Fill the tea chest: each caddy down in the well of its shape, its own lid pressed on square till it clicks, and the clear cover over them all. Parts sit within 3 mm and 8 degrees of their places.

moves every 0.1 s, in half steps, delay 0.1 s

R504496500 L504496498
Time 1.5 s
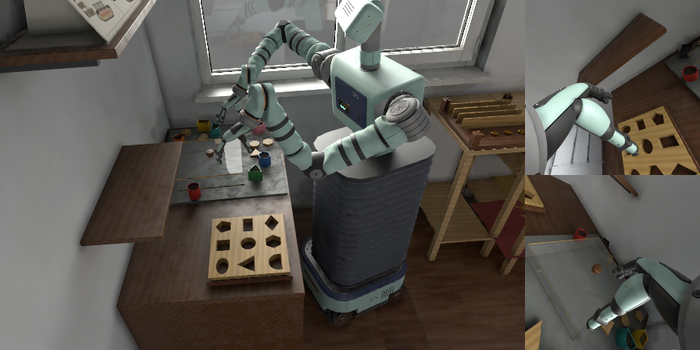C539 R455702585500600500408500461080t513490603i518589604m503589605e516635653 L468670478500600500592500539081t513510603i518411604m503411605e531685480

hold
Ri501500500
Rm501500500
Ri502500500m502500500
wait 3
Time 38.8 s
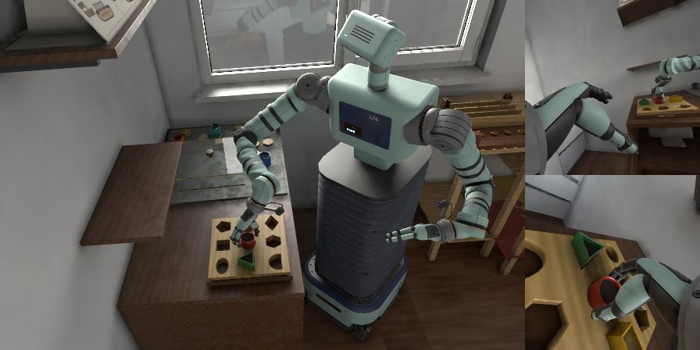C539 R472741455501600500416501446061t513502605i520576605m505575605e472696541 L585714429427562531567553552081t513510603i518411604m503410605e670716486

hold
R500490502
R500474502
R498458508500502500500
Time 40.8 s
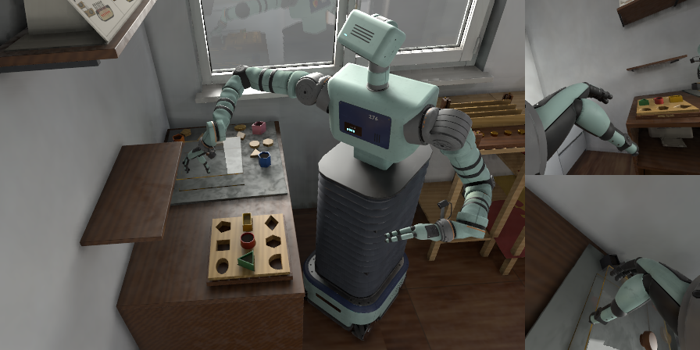C539 R420725535501600500402501520072t513497605i520581605m505581605e472657596 L584714429427562531567553552081t513510603i518411604m503410605e670716486

R433498610502530502500
R433500610502532500500
R433502610502532500500
R431502610502530502500
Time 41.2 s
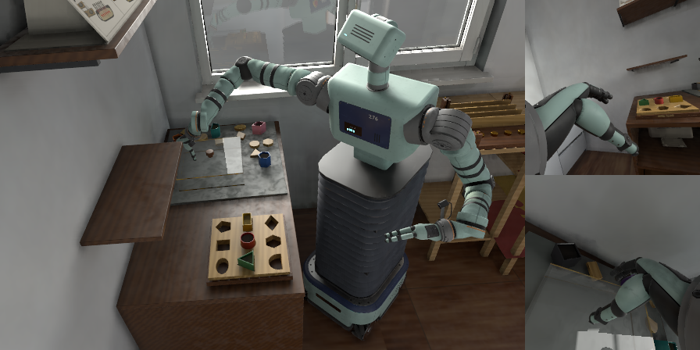C539 R404725559501600499410501543072t513497605i520581605m505581605e474651599 L584714429427562531567553552081t513510603i518411604m503410605e670716486

R433504608502530502500
R435508606502530502500
R442512595502528502500
R455516577502522500500
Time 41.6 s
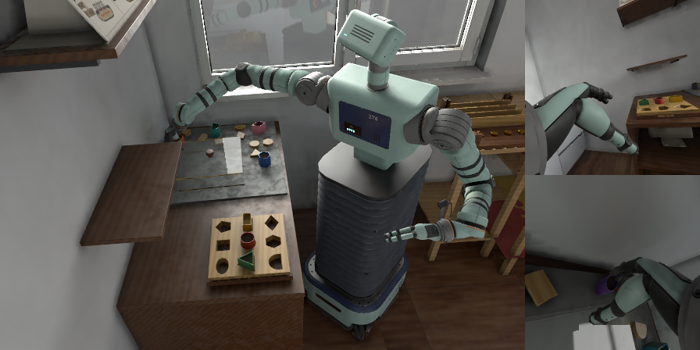C539 R388726584501600499422501563072t513497605i520581605m505581605e472659597 L584714429427562531567553552081t513510603i518411604m503410605e670716486

R473524546502514500500
R489528521
R498518506504502502500
hold
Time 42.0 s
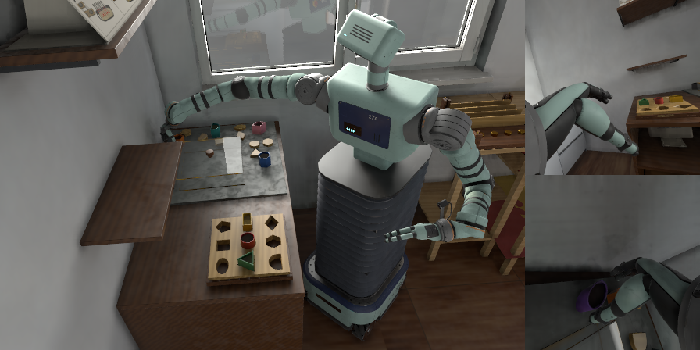C539 R381732596501600499430502571072t513497605i520581605m505581605e469668590 L584714429427562531567553552081t513510603i518411604m503410605e670716486

hold
hold
R502498498
hold
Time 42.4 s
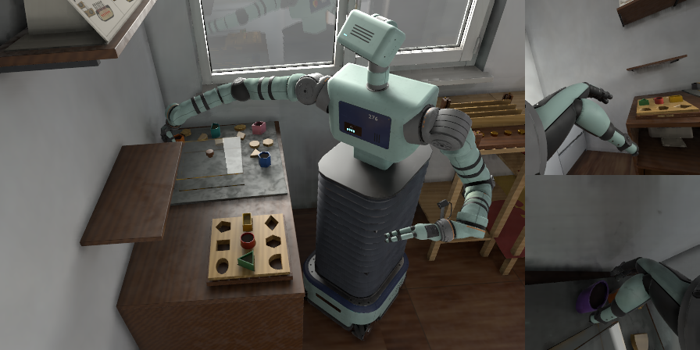C539 R381733596500600500430500572072t513497605i520581605m505581605e469669590 L584714429427562531567553552081t513510603i518411604m503410605e670716486

R502500500500498500500
R502506500500494500500
R502514500498492500500
R502520500498492502500
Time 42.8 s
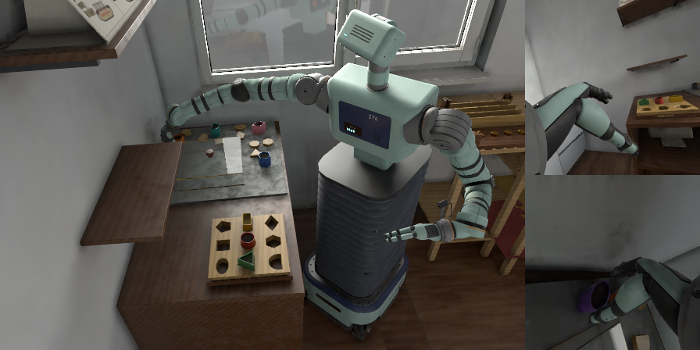C539 R381734596500600500429500570072t513497605i520581605m505581605e469670589 L584714429427562531567553552081t513510603i518411604m503410605e670716486

R502522500
R502518500
R502512500t500505500i500495500m500495500
R502506498t500511500i500489500m500489500
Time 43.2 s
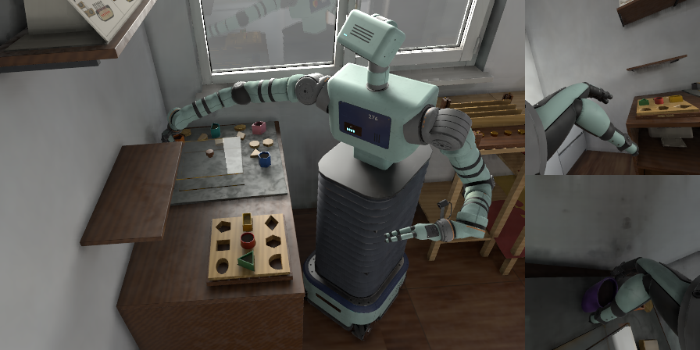C539 R381739596500600499426500568072t513497605i520581605m505581605e469673588 L584714429427562531567553552081t513510603i518411604m503410605e670716486

R502500498t500511500i500488500m500488500
R504498500t500511500i500489500m500489500
Rt500503500i499500500m500499500
Rt500513500i499497500m500496499
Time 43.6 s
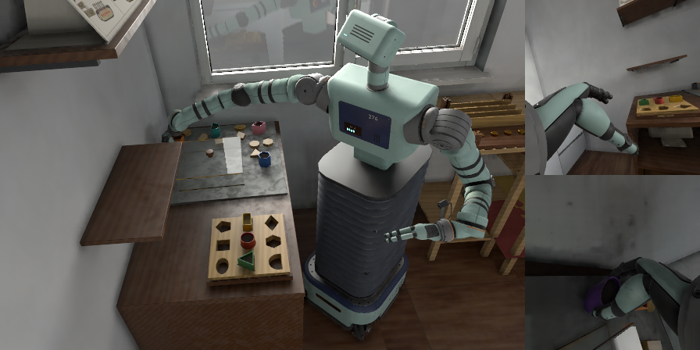C539 R381741595500600499426500568054t513505605i520571605m505572606e469674587 L584714429427562531567553552081t513510603i518411604m503410605e670716486

R502496500t501523498i499492500m500492498
R502484498500498500500t501525497i499490499m500489497
R504466494t501525496i499487499m500486497
R511442481500492500500e506452532
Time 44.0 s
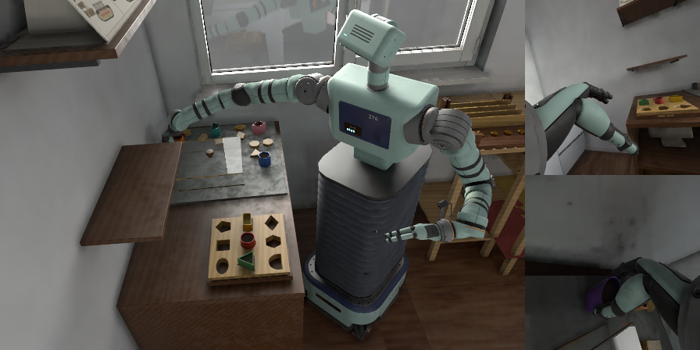C539 R381740595500600500426500567052t513507605i520572606m505573605e469673588 L584714429427562531567553552081t513510603i518411604m503410605e670716486

R520422463500484500500
R530418440500476500500
R537422418498466500500
R544440401498458498500
